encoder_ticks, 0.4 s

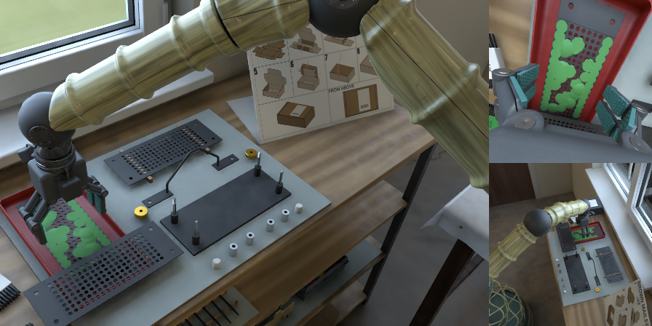R joints 123 1 31 77 -32 -55 50, 863 20 56, 0 0 -100, -23 -97 0, 105. Torso joints 526. Base. Camera 283 406 798, 37 -65 -66, -82 -57 9
3452,2059,2398,2922,1684,1417,2617,105,526,0,0,2048

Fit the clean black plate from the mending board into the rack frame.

3453,2059,2398,2921,1685,1414,2616,105,526,0,0,2048
